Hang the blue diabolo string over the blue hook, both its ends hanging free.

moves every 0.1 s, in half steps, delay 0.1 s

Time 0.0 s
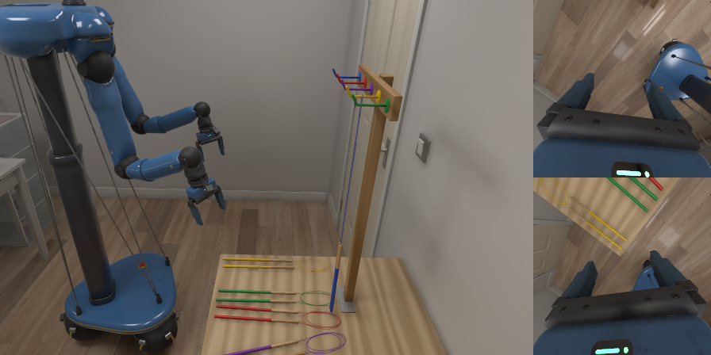C528 R457679510525597499431517430094e376649546 L442679633516599495415512449094e356644649

hold
B500498500
B499494500
B497489500
B495483500
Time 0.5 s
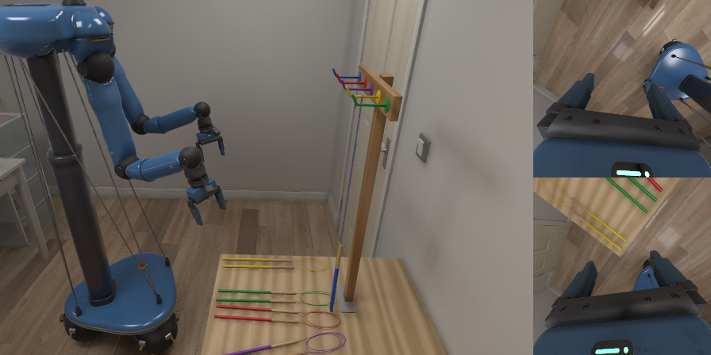C528 R457679508525597499431517430094e376649543 L442679631516599495415512449094e357644647

B494477500
B494472500
B493467500
B492463501
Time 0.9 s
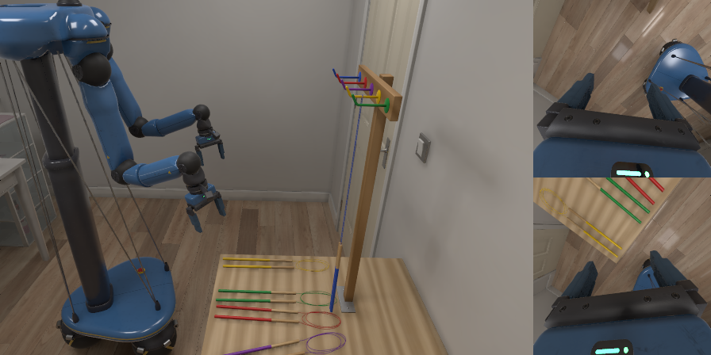C528 R459679496525597499431517430094e378649531 L443679619517599495415512450094e358644634

B490460501
B490458500
B489455500
B489453501
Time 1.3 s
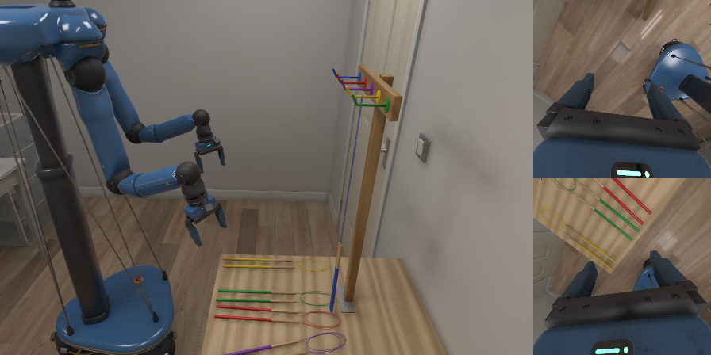C528 R461679477525597499431517430094e380649512 L446679600517599495415512449094e360644615

B489452501
B489452500
B489452500
B489454500
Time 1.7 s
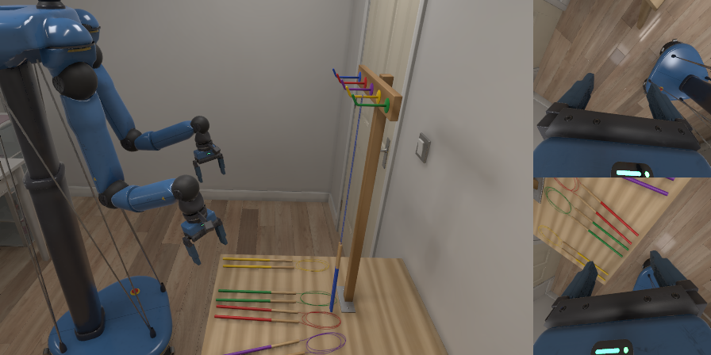C528 R464679455525597500431517430094e383649490 L448679578516599496415512449094e363644594

B489456500
B490458501
B491461501
B492465500
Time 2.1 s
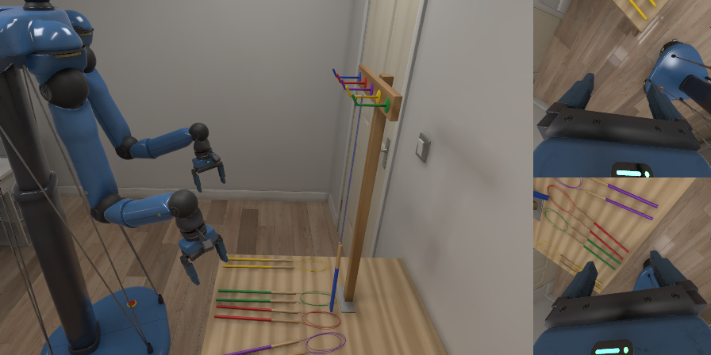C528 R467679436525597500431518430094e385649471 L450679559517599496415512449094e365644575

B493470500
B494475500
L499500504 B495480500
B497485500
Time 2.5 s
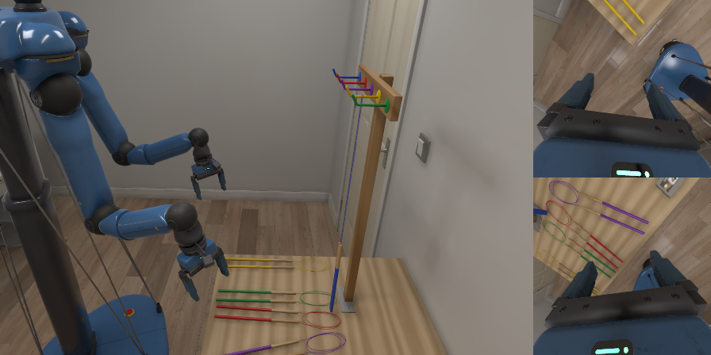C528 R468679424525597500431517430094e386649460 L452679547516599496415512449094e367644563

B498490500
hold
hold
hold
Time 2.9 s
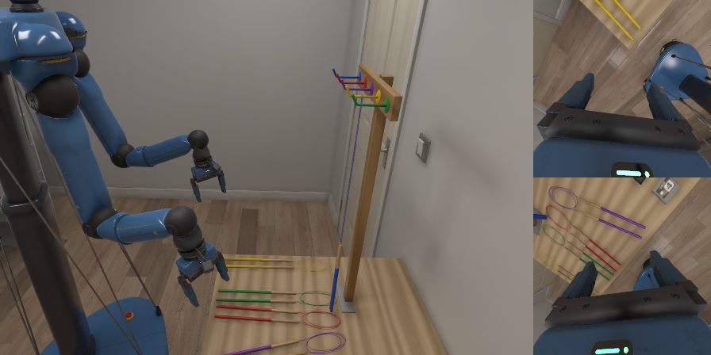C528 R469679422525597500431517430094e387649457 L452679545516599496415512449094e367644560

hold
hold
hold
R510486503499498496497
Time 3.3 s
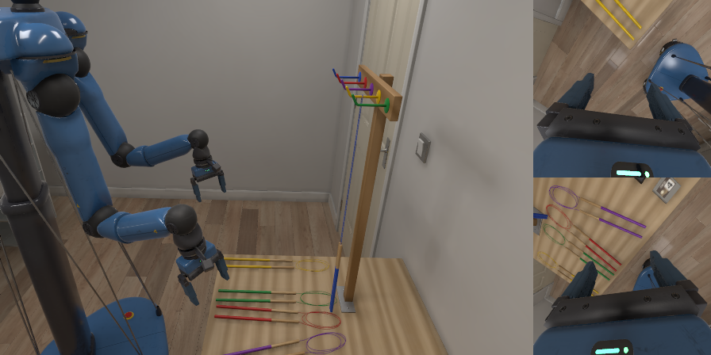C528 R468679422525597500431517430094e387649457 L452679545517599496415512449094e367644561

R523470508496494491491
R535452516494492484500
R546438521493490480483
R555426525492488477500
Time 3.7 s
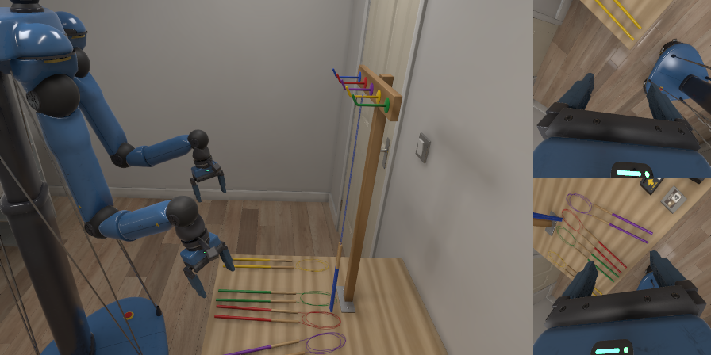C528 R476669425536593497437522425078e389648457 L452679545516599496415512449094e367644560

R561418527490486477490
R562416525490488475500
R562416525492488475492
R561414527492488477500
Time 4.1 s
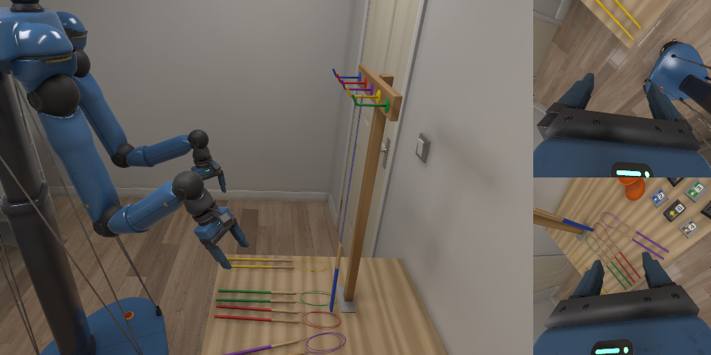C528 R489651431552585495450526418060e397647456 L452679545516599496415512449094e367644560

R561414527491488479492
R561414529493490480500
R561414529493490481491
R561414527494492484500
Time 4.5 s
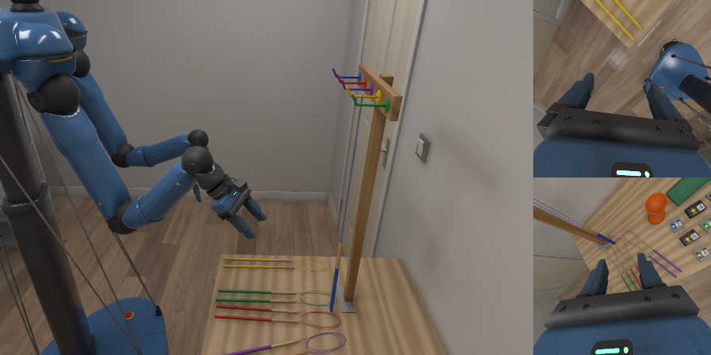C528 R503632437565576495461528412043e408642455 L452679545517599496415512449094e367644560

R559416526495494486492
R559416528495494488500
R559416528497494489492
R559414528497494489500
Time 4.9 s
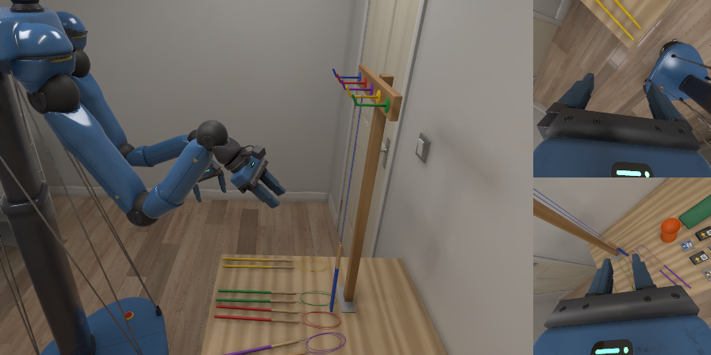C528 R516614443572569495467528410027e423634455 L452679545517599496415512449094e367644560

R557416528497494489492
R557416528497494489500
R557416526496496491497
R557414526494496490500
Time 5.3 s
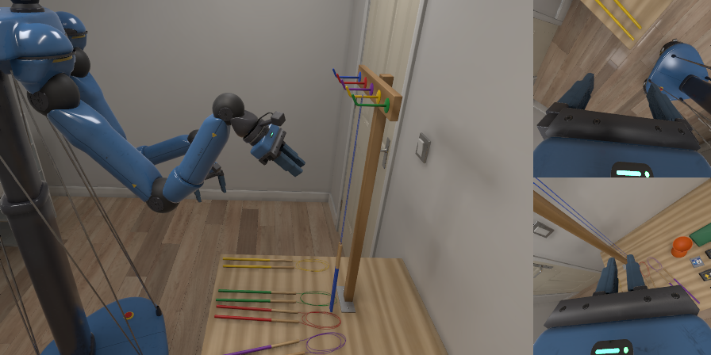C528 R529595449577564496473528408016e437622457 L452679545517599496415512449094e367644560

R559414528495494488500
R558414530495494486500
R557414528495494486500
R551422526497494489500
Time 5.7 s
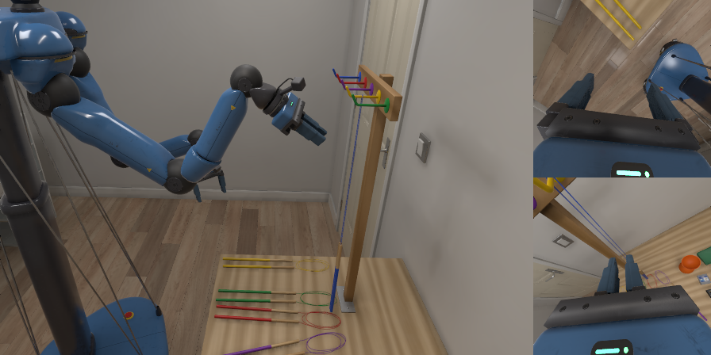C528 R542576455582557498480526406016e448609460 L452679545517599496415512449094e367644560

R546430523497494489500
R537444518497494489500
R524460511498496491500
R513478506499498496500
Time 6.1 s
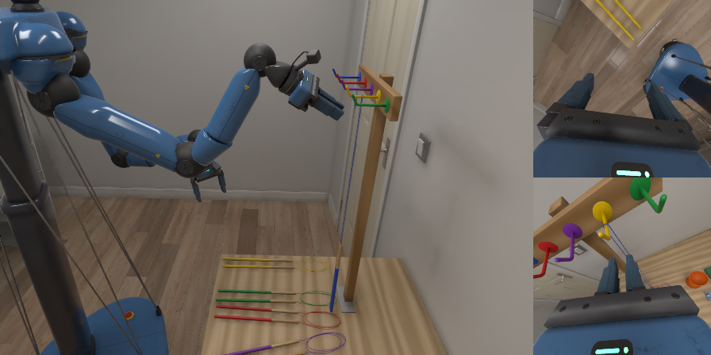C528 R551564459586551500485525404016e454599461 L452679545516599496415512449094e367644560

R505492503499500498500
R500498500
R498498499
hold
hold
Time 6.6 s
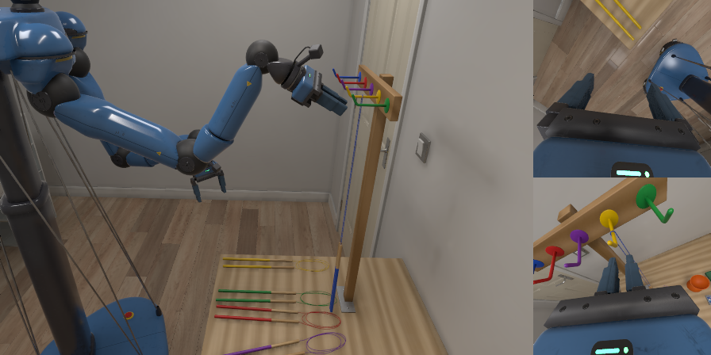C528 R551563460587550500485525404016e454599462 L452679545516599496415512449094e367644560

R507506504
R517514507
R523516506
R526514505
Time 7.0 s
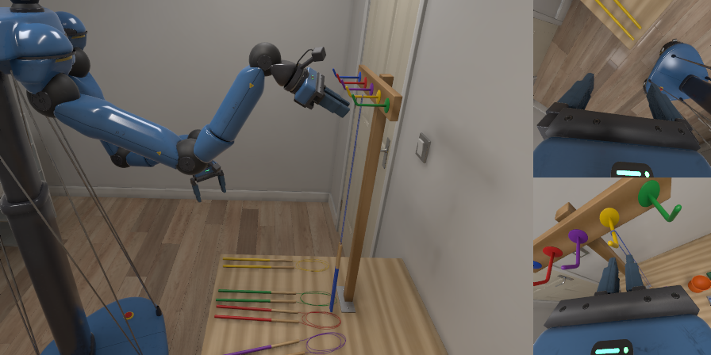C528 R555565461586550500485525404016e454599462 L452679545517599496415512449094e367644560

R529510501
R531506500
R526504497
R520500495
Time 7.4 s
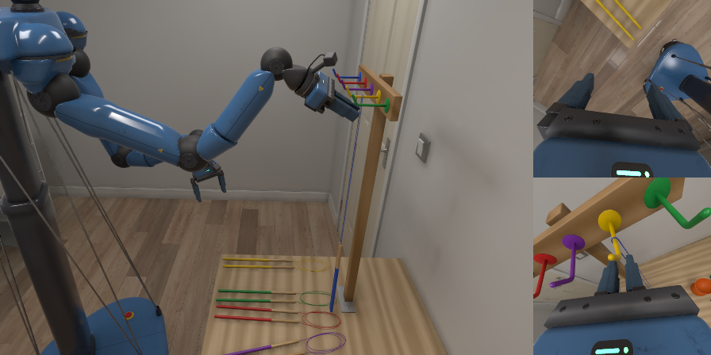C528 R561567461586550500485525404016e455596463 L452679545516599496415512449094e367644560

R517498492
R512498493
R505500495
hold
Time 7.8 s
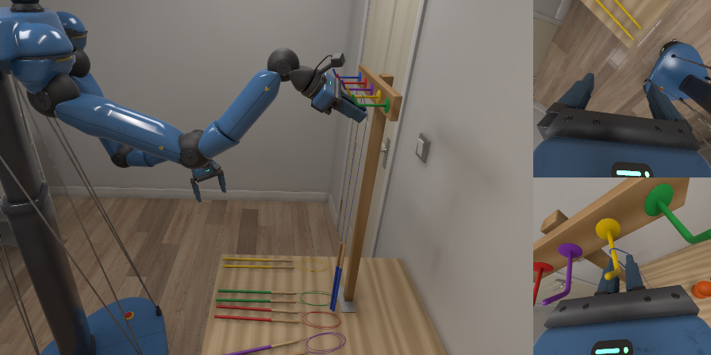C528 R564567459587550500485525404016e456594462 L452679545516599496415512449094e367644560

hold
R500498500500500500484
hold
hold
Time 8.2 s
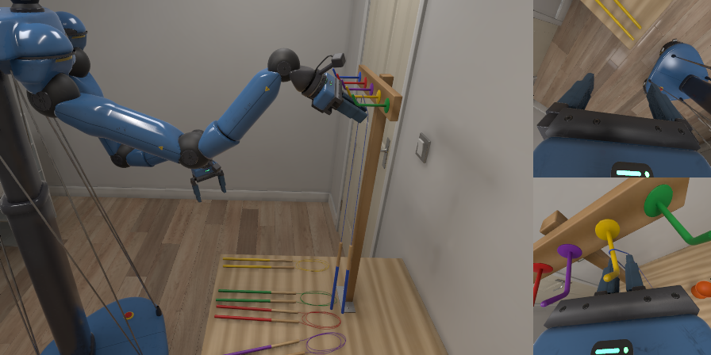C528 R564567459587550500485525404009e456594462 L452679545516599496415512449094e367644560

hold
hold
hold
hold
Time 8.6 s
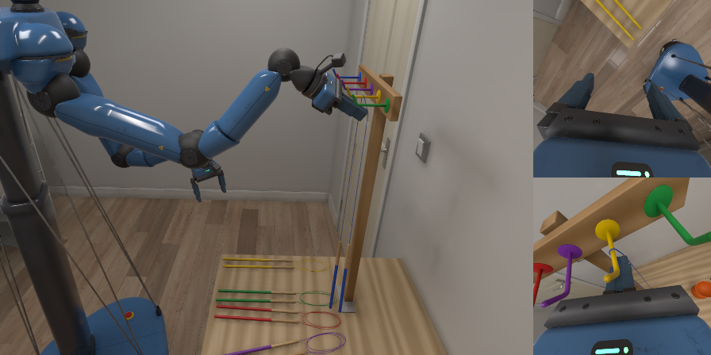C528 R564567459587550500485525404000e456594462 L452679545516599496415512449094e367644560

hold
hold
hold
hold
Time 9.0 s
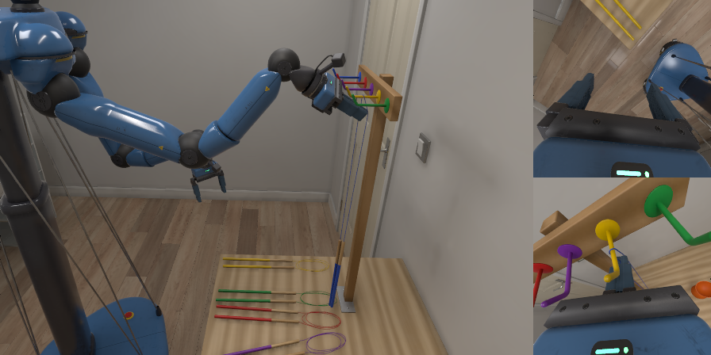C528 R564567459587550500485525404000e456594462 L452679545516599496415512449094e367644560

hold
hold
hold
hold
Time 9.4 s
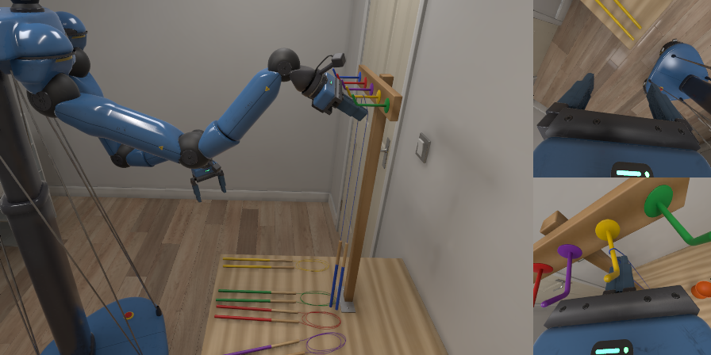C528 R564567459587550500485525404000e456594462 L452679545516599496415512449094e367644560

hold
hold
hold
hold
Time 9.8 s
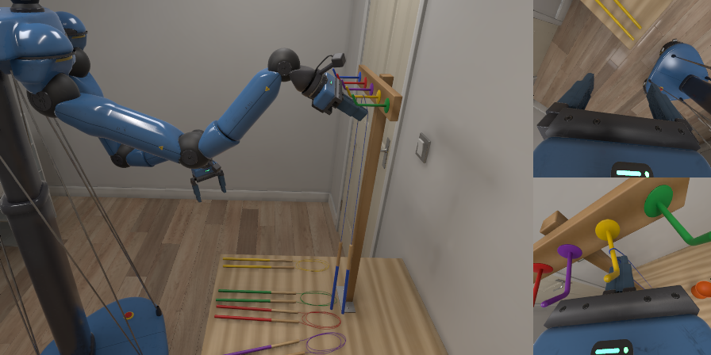C528 R564567459587550500485525404000e456594462 L452679545516599496415512449094e367644560

hold
hold
hold
hold
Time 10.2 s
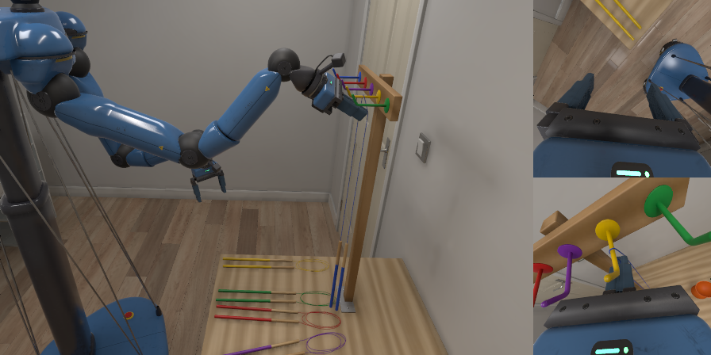C528 R564567459587550500485525404000e456594462 L452679545516599496415512449094e367644560

hold
hold
hold
hold
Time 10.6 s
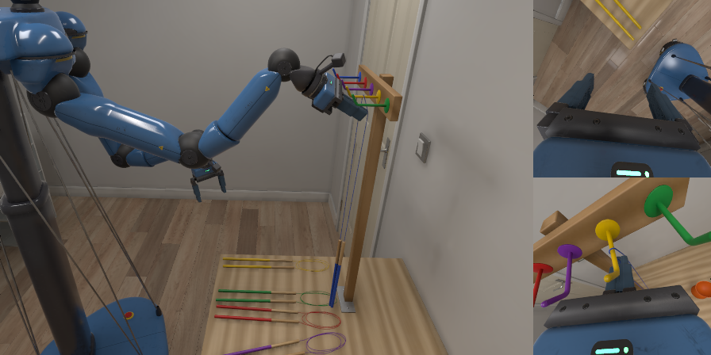C528 R564567459587550500485525404000e456594462 L452679545516599496415512449094e367644560

hold
hold
hold
hold
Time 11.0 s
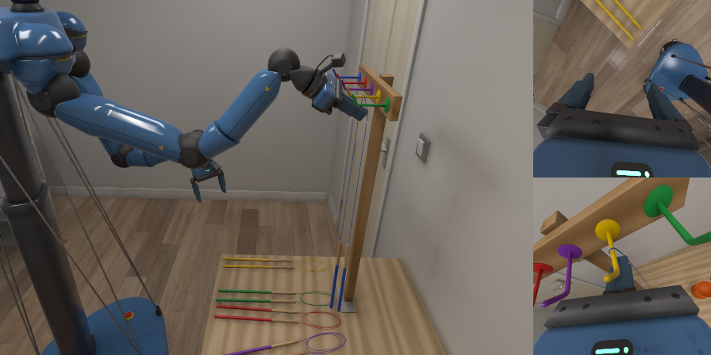C528 R564567459587550500485525404000e456594462 L452679545516599496415512449094e367644560

hold
R494500507502502501500
R488498515504502499500
R486488523511506499500
